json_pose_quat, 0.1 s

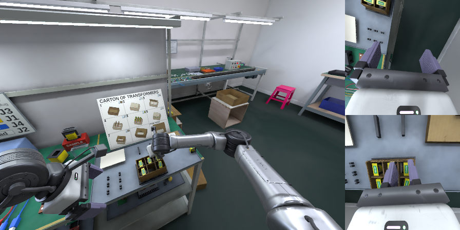R 589 -276 95, 50 -11 -86, -21 -98 0, 26. L 485 -9 254, -4 -41 -91, -97 24 -6, 94. Base. Camera 225 -61 609, 61 -57 -55, -69 -73 0
{"right": {"position": [0.589, -0.276, 0.095], "rotation": [0.028, 0.959, -0.101, 0.263], "gripper": 0.026}, "left": {"position": [0.485, -0.009, 0.254], "rotation": [0.146, 0.597, -0.774, 0.154], "gripper": 0.094}, "base": [0.000, 0.000, 0.000]}

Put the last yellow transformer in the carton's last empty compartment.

{"right": {"position": [0.571, -0.318, 0.096], "rotation": [-0.007, 0.965, 0.020, 0.262]}, "left": {"position": [0.485, -0.009, 0.253]}}
